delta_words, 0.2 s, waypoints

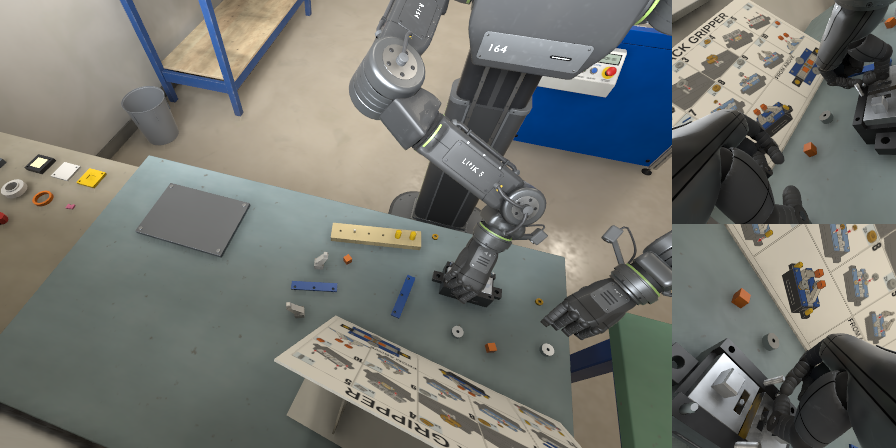R 230 638 265, -22 97 9, -38 0 -92, 0, tips 15 34 90, 16 48 91, 6 37 57, -8 35 50, -18 34 46. L 369 597 188, -21 97 -6, 87 22 44, 13, tips 14 -21 91, 14 -58 91, 5 -37 63, -8 -34 55, -18 -33 50. Base. Camera 677, -1 84 54, 100 1 0

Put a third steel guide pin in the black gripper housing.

R up 9 tipaway 0 open 1t500501500i500498499m500500500r500499500l500500500 L right 0 tipaway 0t500501500i500501500m500500500r500500500l500500499 B500500500
